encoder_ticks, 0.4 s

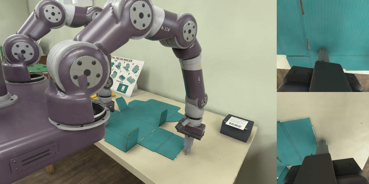R joints 13 47 38 70 1 25 -19, 474 -282 17, 0 0 -100, 10 -100 0, 0. L joints -13 39 38 101 -4 2 10, 359 122 15, 0 0 -100, -10 -99 0, 0. Torso joints 740. Base. Camera -113 -510 451, 71 63 -32, 67 -74 5
2193,2586,2478,2839,2055,2337,1832,0,1905,2494,2482,3193,2007,2073,2166,0,740,0,0,2048

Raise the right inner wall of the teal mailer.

2193,2606,2478,2826,2052,2329,1834,5,1905,2508,2481,3184,2011,2070,2163,0,739,0,0,2048
